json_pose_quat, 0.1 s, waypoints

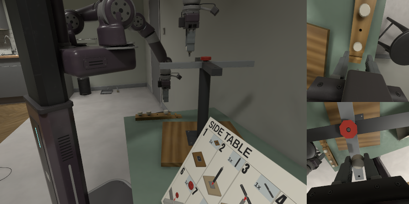R 340 -275 439, 0 2 -100, -71 -71 -1, 31. L 500 18 123, -1 0 -100, 64 77 -1, 43. Base. Camera -306 -755 478, 64 70 -32, 73 -68 -4
{"right": {"position": [0.340, -0.275, 0.439], "rotation": [0.008, -0.924, 0.382, 0.004], "gripper": 0.031}, "left": {"position": [0.500, 0.018, 0.123], "rotation": [0.005, -0.342, -0.940, 0.002], "gripper": 0.043}, "base": [0.000, 0.000, 0.000]}

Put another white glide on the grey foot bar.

{"right": {"position": [0.298, -0.354, 0.439], "rotation": [0.001, -0.888, 0.459, 0.004], "gripper": 0.026}, "left": {"position": [0.502, 0.015, 0.099], "rotation": [-0.004, -0.333, -0.943, -0.001]}}
